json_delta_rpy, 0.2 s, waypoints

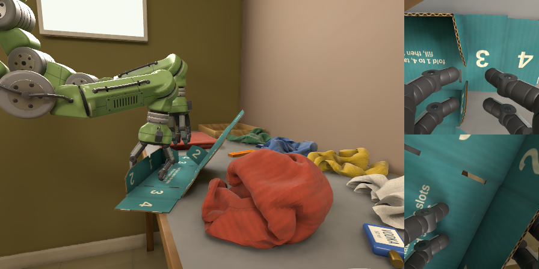R 481 -66 22, -17 0 -99, -99 0 17, 51, tips 19 -30 145, 18 37 147, -18 31 146, -18 -34 145. L 607 73 91, 8 -8 -99, 45 89 -4, 26, tips 18 21 146, 18 -21 146, -18 -21 147, -18 21 147. Base. Camera 427 -741 241, 30 94 -16, 95 -30 0

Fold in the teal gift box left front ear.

{"right": {"position": {"x": -7.4, "y": -0.5, "z": -15.3}, "rotation": {"roll": -0.1, "pitch": 2.6, "yaw": 0.7}, "grip": 0.39, "thumb": {"thumb_x": -0.4, "thumb_y": -4.1, "thumb_z": 1.3}, "index": {"index_x": 0.0, "index_y": -5.1, "index_z": -0.5}, "middle": {"middle_x": 0.0, "middle_y": -0.4, "middle_z": -0.1}, "ring": {"ring_x": 0.0, "ring_y": 0.7, "ring_z": 1.6}}, "left": {"position": {"x": 5.4, "y": -6.3, "z": -0.5}, "rotation": {"roll": 1.6, "pitch": -1.9, "yaw": -0.1}, "thumb": {"thumb_x": 0.0, "thumb_y": 0.1, "thumb_z": 0.0}, "index": {"index_x": 0.0, "index_y": -0.1, "index_z": -0.1}, "middle": {"middle_x": 0.0, "middle_y": -0.1, "middle_z": 0.0}, "ring": {"ring_x": 0.0, "ring_y": -0.1, "ring_z": -0.1}}, "base": {"forward": -0.1, "left": 0.0, "turn_left": 0.0}}
